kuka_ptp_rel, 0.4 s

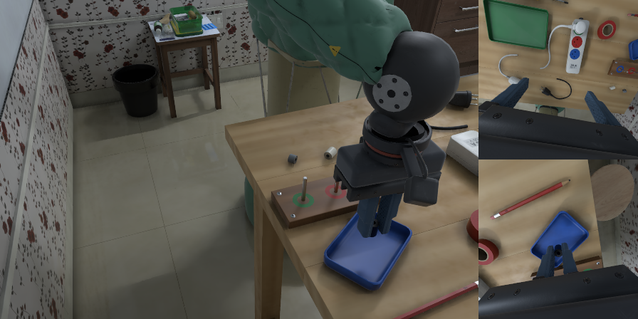R joints -55 144 41 91 120 -65 36, 863 -292 54, 0 1 -100, 0 -100 -1, 15. L joints 109 33 -87 105 108 -99 73, 704 45 253, 0 0 -100, 0 -100 0, 110. Torso joints 476. Camera 1182 -534 445, -78 16 -61, 22 97 -3

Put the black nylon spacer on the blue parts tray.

R: PTP_REL {A1 -1.22, A2 0.48, A3 -0.64, A4 0.08, A5 -0.97, A6 1.30, A7 0.58}
R: GRIP(0.0)
